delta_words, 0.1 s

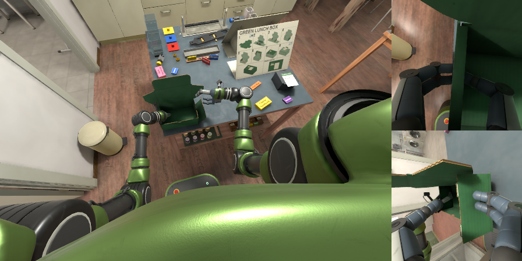R 25 673 503, -79 58 21, 61 79 13, 58, tips 0 -37 135, 12 36 136, -12 40 138. L -221 809 464, -12 85 51, 98 2 21, 4, tips 0 10 126, 12 -11 129, -12 -11 128. Base. Camera 821, 0 91 41, 100 0 0

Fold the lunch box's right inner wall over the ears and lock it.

R right 38 down 10 away 9 tipnear 2 cw 1 tipleft 1 close 2t500500500i500500500m500496498 L left 1 down 8 away 1 tipaway 1 close 4t500485489i500516492m500511494
